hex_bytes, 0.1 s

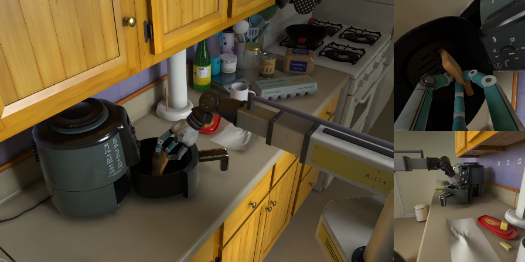R -112 758 931, -66 74 -11, -51 -34 79, 9, tips 0 -13 147, 12 7 147, -10 6 147. Camera 881, 0 58 81, 100 0 0

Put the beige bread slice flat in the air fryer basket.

85F83083D7FF824810F0D800800800800800800800800800
